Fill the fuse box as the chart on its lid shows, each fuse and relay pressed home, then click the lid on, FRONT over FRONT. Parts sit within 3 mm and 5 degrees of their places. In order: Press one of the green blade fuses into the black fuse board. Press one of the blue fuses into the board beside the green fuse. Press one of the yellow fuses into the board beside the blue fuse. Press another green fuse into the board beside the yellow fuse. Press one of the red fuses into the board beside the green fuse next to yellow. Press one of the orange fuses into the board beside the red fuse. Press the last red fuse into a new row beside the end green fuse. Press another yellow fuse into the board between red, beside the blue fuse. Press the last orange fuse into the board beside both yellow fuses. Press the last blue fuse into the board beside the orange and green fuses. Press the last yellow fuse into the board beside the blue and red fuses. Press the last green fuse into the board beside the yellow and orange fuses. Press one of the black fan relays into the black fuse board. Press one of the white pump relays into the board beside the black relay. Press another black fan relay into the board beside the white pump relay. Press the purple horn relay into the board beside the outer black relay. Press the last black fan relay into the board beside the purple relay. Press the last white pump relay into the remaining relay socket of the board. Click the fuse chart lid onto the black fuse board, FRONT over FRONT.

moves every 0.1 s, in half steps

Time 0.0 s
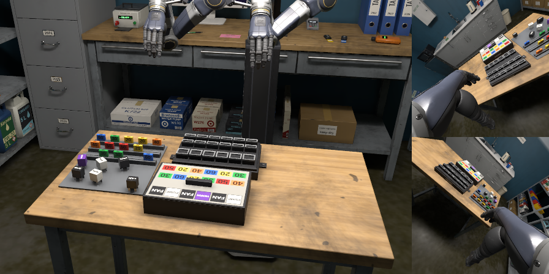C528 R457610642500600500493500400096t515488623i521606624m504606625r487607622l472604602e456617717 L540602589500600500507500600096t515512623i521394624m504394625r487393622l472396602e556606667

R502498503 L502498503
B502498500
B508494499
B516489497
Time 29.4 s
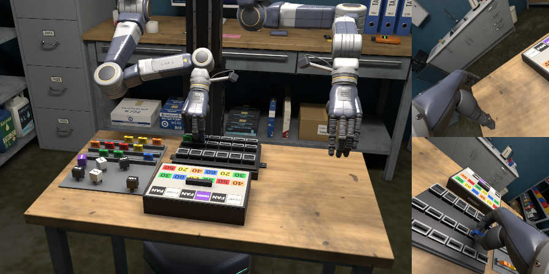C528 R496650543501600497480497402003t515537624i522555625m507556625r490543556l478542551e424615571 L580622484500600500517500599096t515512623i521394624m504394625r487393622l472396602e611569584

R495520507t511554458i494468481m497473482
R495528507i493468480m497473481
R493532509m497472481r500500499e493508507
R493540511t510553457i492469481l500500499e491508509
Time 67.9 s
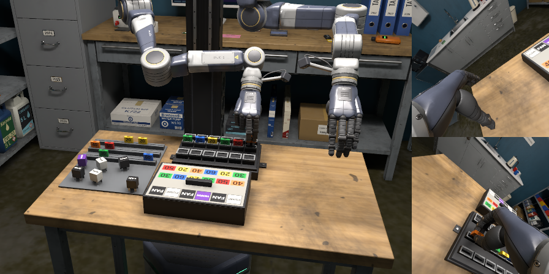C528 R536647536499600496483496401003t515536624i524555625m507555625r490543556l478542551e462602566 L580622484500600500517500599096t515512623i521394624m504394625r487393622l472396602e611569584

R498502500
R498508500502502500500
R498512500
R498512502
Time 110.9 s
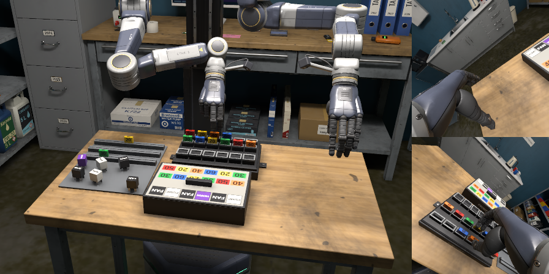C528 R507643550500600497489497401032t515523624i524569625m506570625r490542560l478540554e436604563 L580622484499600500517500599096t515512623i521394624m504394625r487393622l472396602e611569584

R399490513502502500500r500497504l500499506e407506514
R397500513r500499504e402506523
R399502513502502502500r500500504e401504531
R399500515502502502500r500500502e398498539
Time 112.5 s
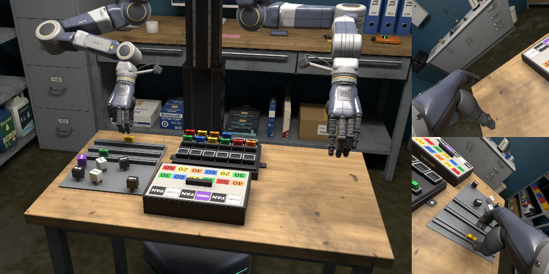C528 R437650558501600500485500401033t515522624i524570625m506571625r490540566l478539559e367592614 L579622484500600500517500599096t515512623i521394624m504394625r487393622l472396602e611569584

R496510502
R498506502
hold
hold
hold
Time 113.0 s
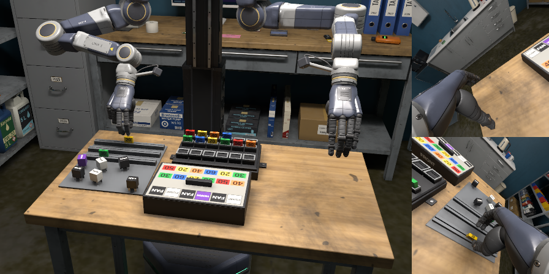C528 R437652558501600500484500401033t515522624i524570625m506571625r490540566l478539559e367592614 L579622484500600500517500599096t515512623i521394624m504394625r487393622l472396602e611569584

R500508502t500505500i500495500m500495500
R499516504
R499522504500500502500t500505500i500495500m500495500
R499526504t500504500i500495500m500495500
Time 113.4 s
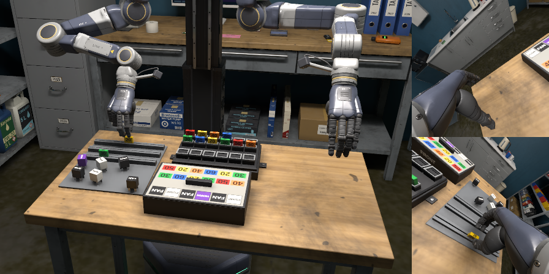C528 R437654558500600500484500401025t515526624i524566625m506567625r490540566l478539559e368594615 L579622484500600500517500599096t515512623i521394624m504394625r487393622l472396602e611569584

R498526502t500504500i500495500m500495500
R498522502t500504500i500495500m500495500
R500514502t500504500i500495500m500494500
R500508502t500504500i500495500m500494500
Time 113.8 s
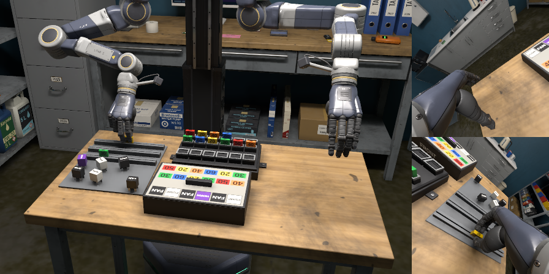C528 R437659558499600500484500401014t515531624i524560626m506561626r490540566l478539559e369596615 L579622484500600500517500599096t515512623i521394624m504394625r487393622l472396602e611569584

Rt500504500i500494500m500494500
Rt500505500i500494500m500494500
Rt499500500i500494500m500497500
Rt500508497i499496498m500496497r500500499
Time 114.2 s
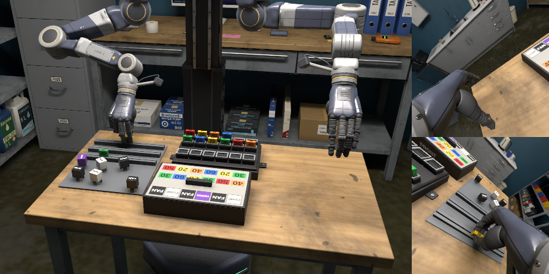C528 R437660558500600500484500401006t515533625i524555626m506555627r490540566l478539559e369596615 L579622484500600500517500599096t515512623i521394624m504394625r487393622l472396602e611569584

Rt502517493i498493496m499493495r500500497l501501498
Rt503525490i497491495m499490494
Rt503523491r500500497l501501497
R498496502i497489496r500500497
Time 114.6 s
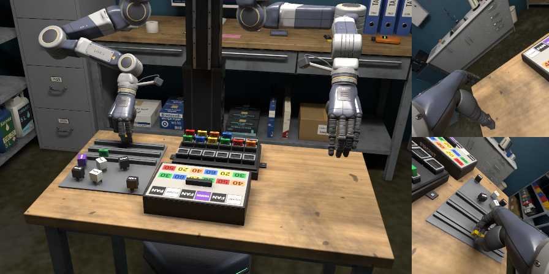C528 R437660558500600500484500401003t515536624i523555625m506554625r490540563l479540557e369596615 L579622484500600500517500599096t515512623i521394624m504394625r487393622l472396602e611569584

R498478502t502521492i498489495l500500498
R501454504r500500497l500500498e495478489
R508426503e497472474
R522410499r500500497l500501498e504478455
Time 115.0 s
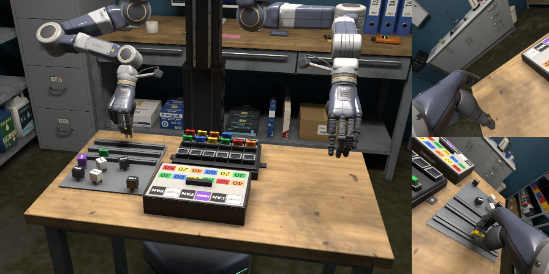C528 R437653559500600500484500401003t515536624i524555625m506554625r491540560l479540555e368593613 L579622484500600500517500599096t515512623i521394624m504394625r487393622l472396602e611569584

R554424493e531506411
R583450489498500500500r499501498l500501498e563530375
R601476489e591540363
R607492488e609538375
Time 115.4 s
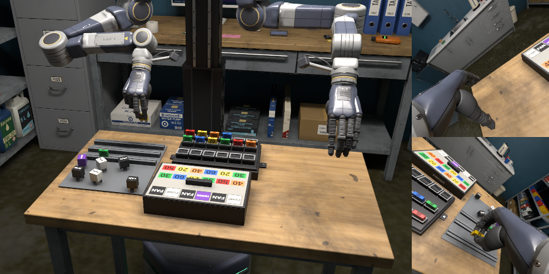C528 R453638556500600499484499401003t515536624i524554625m506554625r490541557l478541552e380597589 L579622484500600500517500599096t515512623i521394624m504394625r487393622l472396602e611569584

R610500490498502500500r500501499l500501499e619532392
R610500492e622524412
R608500492e620516430
R608500492t503521492r500501499l500500499e618508444
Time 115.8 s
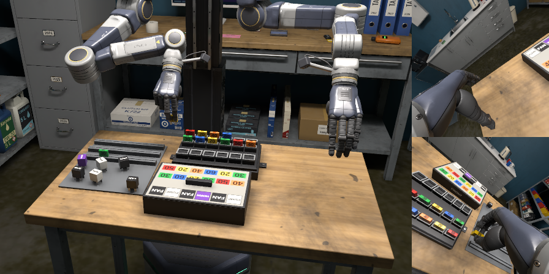C528 R477638553499600499483498401003t515536624i524554625m506554625r490542557l478542551e407602569 L580622484500600500517500599096t515512623i521394624m504394625r487393622l472396602e611569584

R608500490e615502457
R607498488498500498500e611496468
R608498490e608492478
R608500490496500501500e605488486
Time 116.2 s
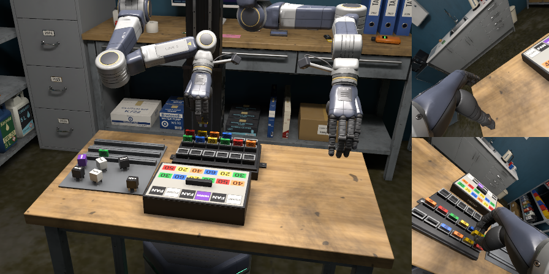C528 R501638550499600498483498402003t515536624i524555625m506554625r490542556l478542551e432602562 L580622484500600500517500599096t515512623i521394624m504394625r487393622l472396602e611569584

R606502490e600484493
R602504491e595486502
R584516491e574494509
R560530494e550502512
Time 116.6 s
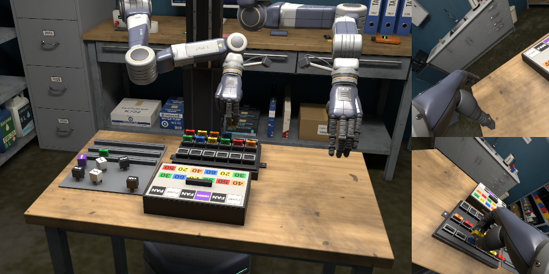C528 R523640548498600497483497402003t515536624i524555625m506554625r490542556l478542551e452599562 L580622484500600500517500599096t515512623i521394624m504394625r487393622l472396602e611569584

R530532498e523506509
R508526501
R498518502
R496512502
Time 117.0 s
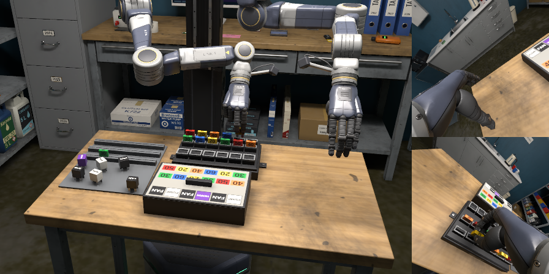C528 R528646547498600497483497402003t515536624i524555625m506554625r490542556l478542551e456601563 L579622484500600500517500599096t515512623i521394624m504394625r487393622l472396602e611568584

R498506502
hold
hold
hold
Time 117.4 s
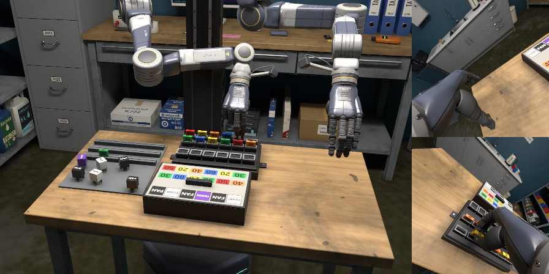C528 R528647547499600497483497402003t515536624i524555625m506554625r490542556l478542551e455601564 L580622484500600500517500599096t515512623i521394624m504394625r487393622l472396602e611568584

R496502502498498498500
R496506502
R497510504500498498500
R499510504
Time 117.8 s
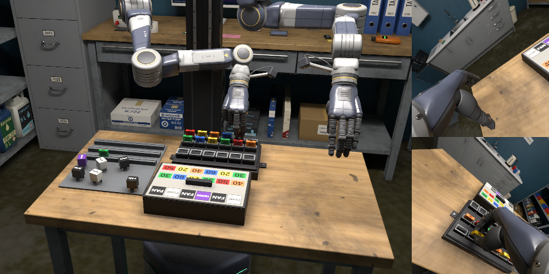C528 R527649547500600496484496401003t515536624i524555625m506554625r490542556l478542551e454602564 L579622484500600500517500599096t515512623i521394624m504394625r487393622l472396602e611568584

R498508502
R498506502
hold
R498504500
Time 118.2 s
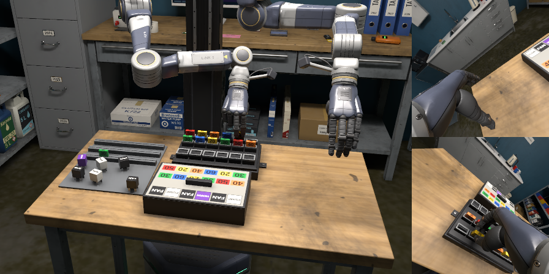C528 R527650548500600496484496401003t515536624i524554625m506554625r490542556l478542551e454603564 L580622484500600500517500599096t515512623i521394624m504394625r487393622l472396602e611568584

hold
hold
R498504502t504527488i496486494m499487493l501500501
R498506502t507543474i494477488m499479487r500500501l501499501
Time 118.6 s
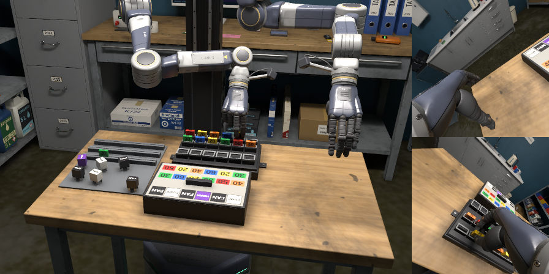C528 R528650548500600496484496401003t515536624i524554625m505554625r490542556l478542551e454603564 L579622484500600500517500599096t515512623i521394624m504394625r487393622l472396602e611568583

R496510502t510552460i493470482m498472480
R497514504t511552460r500501500
R495520505i493469481l500500499
R495526507m497471480
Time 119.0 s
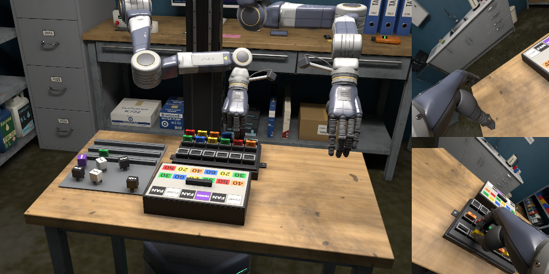C528 R527651548500600496484496401001t516538623i524555625m506555625r490543557l478541552e454604564 L579622484500600500517500599096t515512623i521394624m504394625r487393622l472396602e611568583

R493534509t509551461
R493540509t509551460i493470482
R493536507
hold
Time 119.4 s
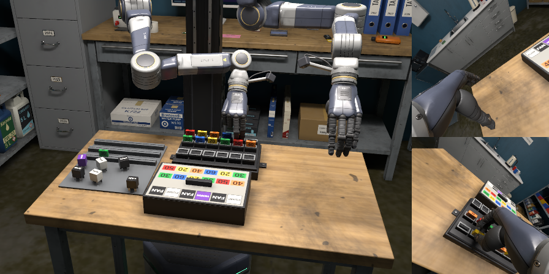C528 R527652548501600494484494401001t516538623i524555625m506554625r490543556l478541551e453605565 L579622484500600500517500599096t515512623i521394624m504394625r487393622l472396602e611568583

R493534507
hold
R493532507t507543473i494476488m498478486
R495522505t502516494i498492497m499492496e502500500
R496512502t500499500i500501500m500501500
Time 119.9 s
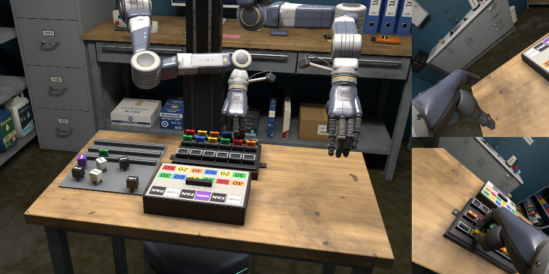C528 R527652548501600495484495401003t516537623i524555625m506555625r490543556l478541551e454604564 L579622484500600500517500599096t515512623i521394624m504394625r487393622l472396602e611569583

R498504502t500498500i500502500m500501500
R498494502t500498499i500503499m500503500
R496474502t500498500i500504500m500504501
R490458503t500489500i500512500m500513500r500498503l500500503
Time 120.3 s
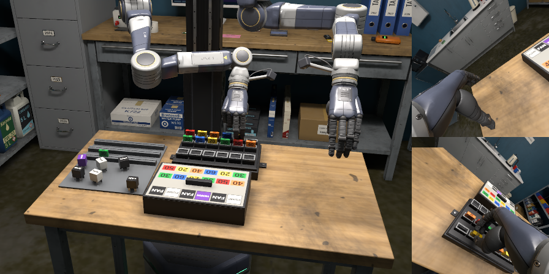C528 R527650548500600496484496401009t516534623i524558625m506558625r490543556l478541551e454603564 L580623484500600500517500599096t515512623i521394624m504394625r487393622l472396602e611569583

R460454499t500486501i500512500m500513500r500499503l500499503
R425460494t499490501i500509500m500510500r500498507l501498506e433488482
R404476490t499497501r500500504l500499504
R396490489502500500500r500500504l500500503
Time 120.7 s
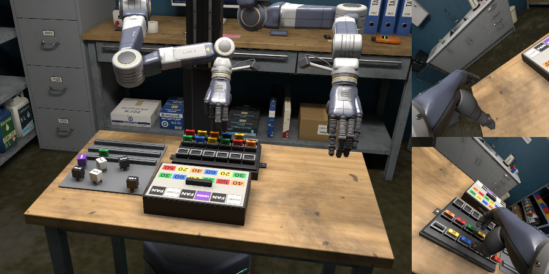C528 R511642546500600496484496401033t515522624i524570625m506571625r490541563l478540557e441601561 L579622484500600500517500599096t515512623i521394624m504394625r487393622l472396602e611569584

R394498491r500500502l500500502e394506508
R396500491e395502516
R398500491r500500502e396500523
R396500491r500499501l501500501e393498534
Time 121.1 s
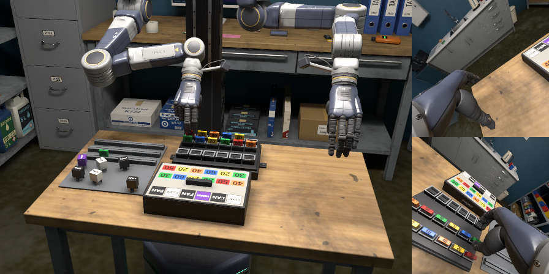C528 R491642544501600497484497401033t515522624i524570625m506571625r490541565l478539558e417603565 L579622484500600500517500599096t515512623i521394624m504394625r487393622l472396602e611569584

R394500489502500502500r500499501e393494544
R394500489r500499501l500500501e396490554
R394500489e399486561
R396500489e402482571
